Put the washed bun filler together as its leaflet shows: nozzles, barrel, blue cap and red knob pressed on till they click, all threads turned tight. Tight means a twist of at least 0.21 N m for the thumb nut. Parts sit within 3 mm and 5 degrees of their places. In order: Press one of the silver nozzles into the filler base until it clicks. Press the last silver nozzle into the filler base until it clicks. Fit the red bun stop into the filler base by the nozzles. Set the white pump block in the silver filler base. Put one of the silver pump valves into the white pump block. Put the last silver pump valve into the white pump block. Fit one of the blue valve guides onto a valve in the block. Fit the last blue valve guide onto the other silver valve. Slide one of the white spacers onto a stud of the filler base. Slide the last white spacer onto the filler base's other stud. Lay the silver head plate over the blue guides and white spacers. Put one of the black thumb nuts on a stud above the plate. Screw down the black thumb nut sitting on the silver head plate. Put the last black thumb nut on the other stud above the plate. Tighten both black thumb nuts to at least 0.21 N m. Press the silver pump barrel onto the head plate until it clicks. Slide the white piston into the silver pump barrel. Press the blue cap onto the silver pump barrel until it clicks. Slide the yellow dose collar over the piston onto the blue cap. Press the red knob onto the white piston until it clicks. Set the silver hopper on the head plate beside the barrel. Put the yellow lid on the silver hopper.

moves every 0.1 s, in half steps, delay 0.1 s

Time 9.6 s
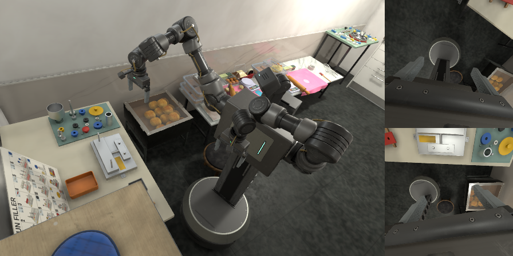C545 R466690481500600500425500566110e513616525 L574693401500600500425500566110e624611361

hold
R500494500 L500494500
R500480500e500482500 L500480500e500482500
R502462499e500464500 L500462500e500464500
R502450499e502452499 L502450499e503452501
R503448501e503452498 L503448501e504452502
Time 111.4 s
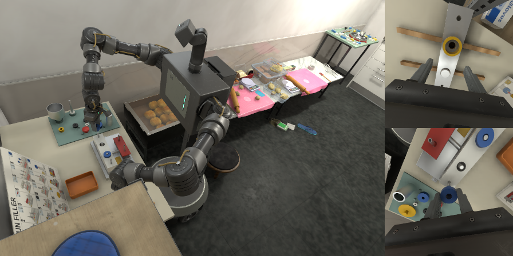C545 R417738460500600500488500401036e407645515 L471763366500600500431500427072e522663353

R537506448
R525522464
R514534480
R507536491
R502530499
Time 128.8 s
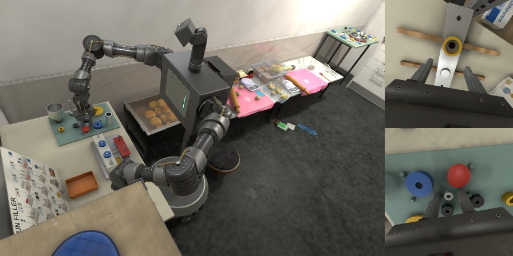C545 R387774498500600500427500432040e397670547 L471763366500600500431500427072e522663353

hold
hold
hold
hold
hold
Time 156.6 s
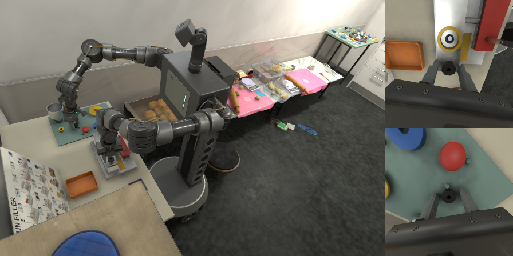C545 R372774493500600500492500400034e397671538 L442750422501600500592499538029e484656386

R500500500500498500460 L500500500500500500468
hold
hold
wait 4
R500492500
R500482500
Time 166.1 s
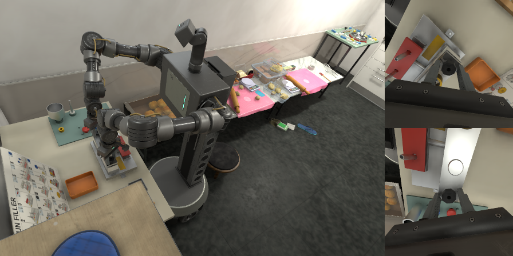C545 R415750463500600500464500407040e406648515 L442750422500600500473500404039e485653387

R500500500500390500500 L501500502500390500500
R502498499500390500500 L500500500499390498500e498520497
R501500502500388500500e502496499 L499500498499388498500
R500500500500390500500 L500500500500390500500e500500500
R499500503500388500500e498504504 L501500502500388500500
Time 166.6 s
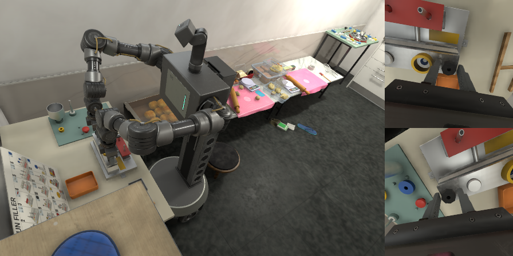C545 R415750463500600500566500425040e408645513 L442750422500600500572500430039e485658385

R500498500500388500500 L501498502500390500500e499494503
R501500502500390500500e500498500 L502500499500390500500e499496503
R499500498500390500500e496504505 L500498500500390500500
R502500499499390498500 L500500500500390500500e500500500
R500500500500390500500e502498499 L500502500500388500500e499500503
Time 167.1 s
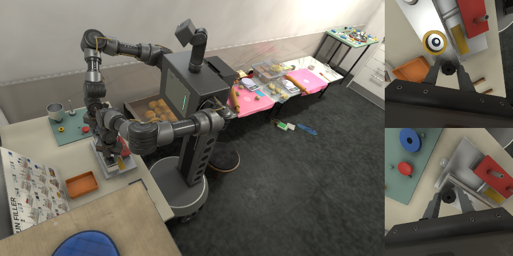C545 R416750463500600500599500513040e408645513 L442750422500600500598500521039e485657385

R500498500500390500500e498502501 L500500500500390500500e499496505
R500500500500390500500 L503500501500390500500e498500504
R500500500500388500500e500500500 L500498500500388500500
R500500500500390500500e500500500 L500500500500388500500e498500501
R500500500500390500500 L500500500502390499500e500500500
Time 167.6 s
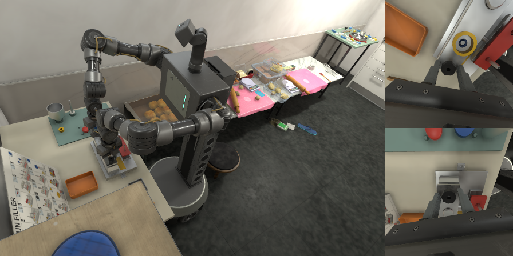C545 R415750463500600500545500589040e408645513 L442750422500600500537500593039e485657385

R500500500500388500500 L500498500500390500500
R503500501500396500500 L502500499500396500500
R503498501500434500500 L500500500500432500500
R500498500500474500500
R498500501
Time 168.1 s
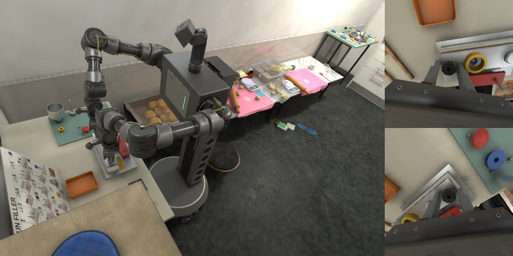C545 R416750463500600500487500599040e409642512 L442750422500600500478500598039e485660384

R498500501500500500460 L501500502500500500460
R500500500
hold
hold
hold
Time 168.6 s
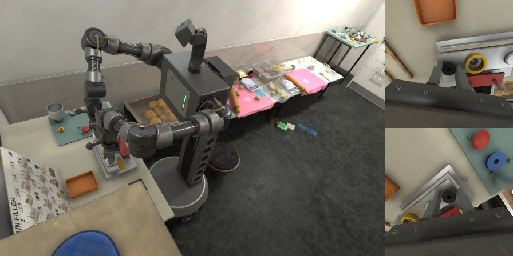C545 R415750463500600500487500599040e409642512 L442750422500600500478500598028e485660384

hold
hold
hold
R500500500500508500500 L500498500500508500500
R500500500500544500500 L500498500500546500500e499486505
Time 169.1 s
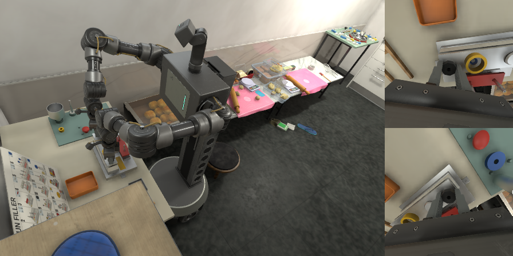C545 R415750463500600500491500600029e409642512 L442750422500600500483500599028e485660384

R500500500500586500500 L500500500500586500500
R500500500500608500500 L500500500500610500500e500474507
R500500500500612500500 L500500500500614500500
R500500500500612500500 L500500500500614500500
R500500500500612500500 L500500500500612500500e498472513
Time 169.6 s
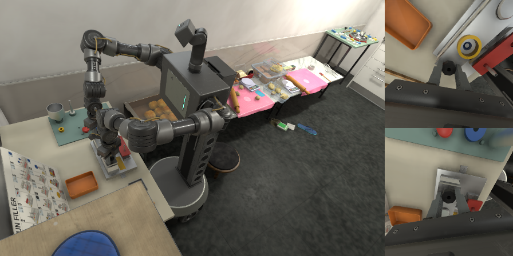C545 R415750463500600500569500573029e407648514 L442750422500600500563500577028e484655386

R500500500500614500500 L500500500500614500500
R500500500500612500500e492516510 L501500502500614500500
R500500500500612500500 L501500502500614500500
R500500500500612500500 L501500502500614500500
R500500500500612500500 L501500502500612500500e497474518
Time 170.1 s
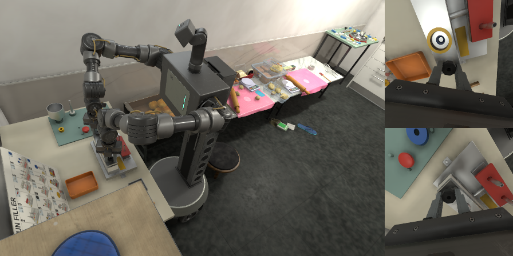C545 R415750463500600500596500472029e405653516 L442750422500600500597500477028e484648389

R500500500500612500500 L501500502500612500500
R500500500500612500500e497516502 L501500502500614500500
R500500500500612500500 L501500502500614500500e498492508
R500500500500612500500e498510501 L501500502500614500500
R500500500500612500500e500498500 L501500502500614500500e501504497
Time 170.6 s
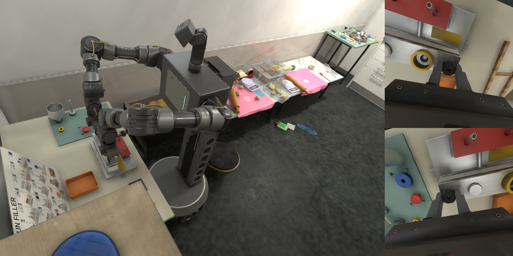C545 R415750463500600500538500408029e403657517 L442750422500600500543500410028e483644393

R500500500500612500500 L501500502500614500500
R500500500500614500500e498504501 L501500502500614500500e501502497
R500500500500612500500e502494496 L501500502500614500500
R500500500500614500500 L501500502500614500500e501502497
R500500500500612500500e498504501 L500500500500614500500e501504497
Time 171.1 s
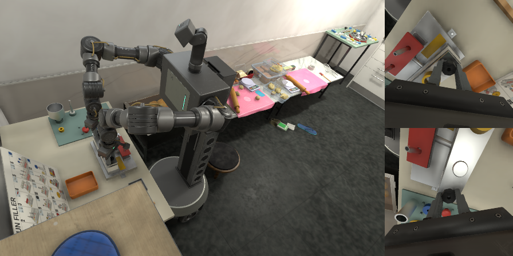C545 R415750463500600500435500424029e403657517 L442751422500600500438500422028e483643393

R500500500500612500500e502496499 L500500500500614500500e500506496
R500500500500612500500 L500500500500612500500e500500500
R500500500500612500500e500502500 L500500500500612500500e501502497
R500500500500614500500e502496499 L500500500500614500500e500500500
R500500500500612500500 L500500500500614500500
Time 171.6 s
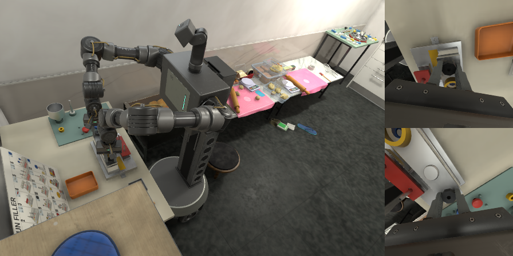C545 R415750463500600500401500513029e403657517 L442751422500600500401500510028e483644393

R500500500500612500500e498510501 L500500500500614500500
R500500500500606500500 L500500500500608500500
R500500500500568500500 L500498500500568500500
L500498500500526500500
R500500500500504500500
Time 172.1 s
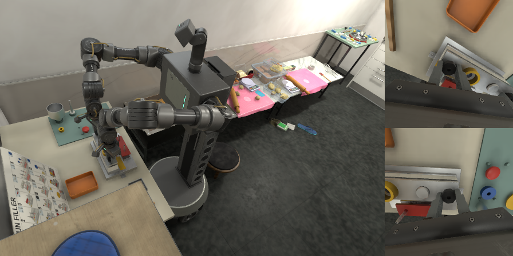C545 R415750463500600500426500567029e403659518 L442751422500600500424500565028e483640396

hold
L500498500500500500500
hold
R500500500500500500511 L500498500500500500511
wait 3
R502500499500476500500 L500500500500476500500
